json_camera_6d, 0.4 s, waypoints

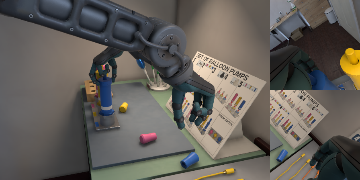R 123 70 541, 0 92 39, 85 -20 48, 26, tips 15 26 125, 24 67 126, 6 68 125, -10 40 66. L -116 -37 905, 1 93 38, 92 -15 35, 45, tips 15 -15 124, 24 -75 126, 6 -76 125, -10 -43 56. Base. Camera 1285, -1 -92 -38
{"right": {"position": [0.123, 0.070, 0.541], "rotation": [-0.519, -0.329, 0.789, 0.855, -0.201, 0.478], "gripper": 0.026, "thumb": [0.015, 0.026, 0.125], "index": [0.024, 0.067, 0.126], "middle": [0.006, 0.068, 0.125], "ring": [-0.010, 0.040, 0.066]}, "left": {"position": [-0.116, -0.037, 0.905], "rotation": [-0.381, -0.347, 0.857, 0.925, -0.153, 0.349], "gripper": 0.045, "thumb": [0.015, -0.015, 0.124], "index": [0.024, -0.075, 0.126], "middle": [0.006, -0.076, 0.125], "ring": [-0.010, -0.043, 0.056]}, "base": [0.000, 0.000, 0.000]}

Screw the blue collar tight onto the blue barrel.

{"right": {"position": [0.123, 0.071, 0.542], "rotation": [-0.518, -0.325, 0.791, 0.855, -0.203, 0.477], "gripper": 0.026, "thumb": [0.015, 0.026, 0.125], "index": [0.024, 0.068, 0.126], "middle": [0.006, 0.068, 0.125], "ring": [-0.010, 0.040, 0.066]}, "left": {"position": [-0.115, -0.037, 0.905], "rotation": [-0.739, -0.247, 0.627, 0.674, -0.294, 0.678], "gripper": 0.057, "thumb": [0.015, -0.009, 0.124], "index": [0.024, -0.083, 0.125], "middle": [0.006, -0.083, 0.125], "ring": [-0.010, -0.042, 0.058]}, "base": [0.000, 0.000, 0.000]}
